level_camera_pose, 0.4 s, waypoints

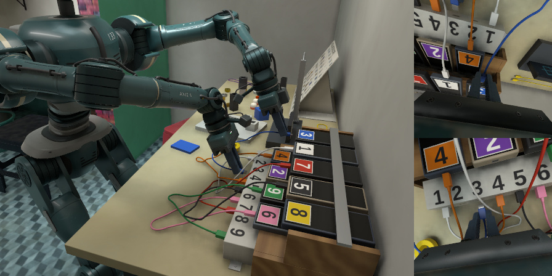R 89 460 733, 40 91 -13, -31 0 -95, 15. L 219 365 780, 41 90 -14, 33 0 95, 11. Base. Camera 503, 0 45 89, 100 -1 0
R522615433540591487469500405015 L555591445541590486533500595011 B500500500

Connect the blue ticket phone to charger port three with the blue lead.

R525616432539591487469500405000 L558592444541590486533500595001
